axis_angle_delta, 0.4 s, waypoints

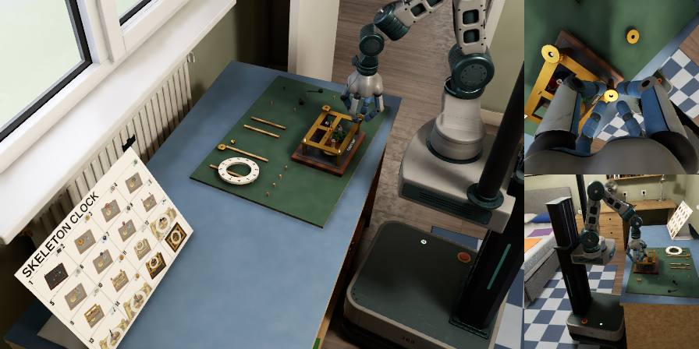R 376 -58 112, 0 0 -100, -100 7 0, 31, tips 0 -25 157, 25 0 158, 0 25 157, -26 0 157. Base. Camera -13 1253 1139, 35 -62 -70, -87 -49 0

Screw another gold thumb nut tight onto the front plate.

position: 0.1 0.0 -0.4; rotation: -0.04 -0.03 1.00 6.1; gripper: 2.3; thumb: 0.0 0.5 0.0; index: -0.6 0.0 -0.1; middle: 0.0 -0.4 0.0; ring: 0.5 0.0 0.0
base: 0.0 0.0 0.0
